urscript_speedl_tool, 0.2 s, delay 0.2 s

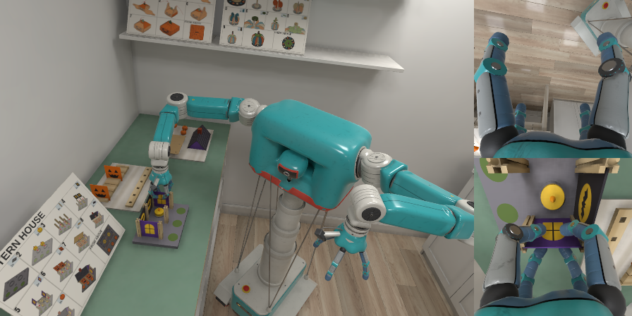R -229 844 900, -2 100 -1, -66 0 75, 29, tips 0 -21 123, 21 0 123, 0 21 124, -21 0 123. L 352 669 504, 0 100 0, -76 0 65, 126, tips 0 73 123, 73 0 123, 0 -73 123, -73 0 123. Base. Camera 934, 6 58 82, 100 -10 0

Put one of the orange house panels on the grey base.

speedl(in_tool([0.030, 0.033, -0.102, -0.03, 0.03, 0.00]), a=5) # right
rq_move(194) # right
set_thumb([0.000, 0.000, 0.000]) # right
set_index([0.000, 0.000, 0.000]) # right
set_middle([0.000, 0.000, 0.000]) # right
set_ring([0.000, 0.000, 0.000]) # right
speedl(in_tool([0.000, 0.000, 0.000, 0.00, 0.00, 0.00]), a=5) # left
rq_move(0) # left
set_thumb([0.000, 0.000, 0.000]) # left
set_index([0.000, 0.000, 0.000]) # left
set_middle([0.000, 0.000, 0.000]) # left
set_ring([0.000, 0.000, 0.000]) # left
set_base([0.000, 0.000, 0.00])
